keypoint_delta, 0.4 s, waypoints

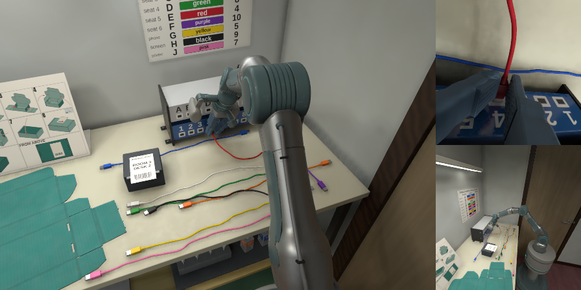R -41 669 827, -33 93 18, -91 -26 -32, 12. Base. Camera 724, -1 67 75, 100 2 0

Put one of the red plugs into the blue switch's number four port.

R497500508495499500505501503 B500500500
